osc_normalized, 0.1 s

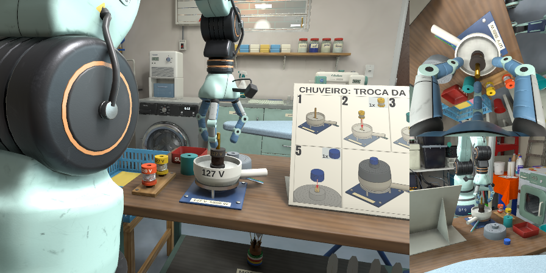R 379 71 935, 0 0 -100, -74 67 0, 61, tips 0 -38 146, 33 19 146, -34 19 147. Base. Camera -176 -263 1079, 81 54 -21, 56 -83 2

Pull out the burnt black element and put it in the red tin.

[0.000, 0.000, -0.044, 0.000, 0.000, 0.000, 0.27, 0.000, 0.000, 0.000, 0.000, 0.000, 0.000, 0.000, 0.000, 0.000, 0.000, 0.000, 0.000]
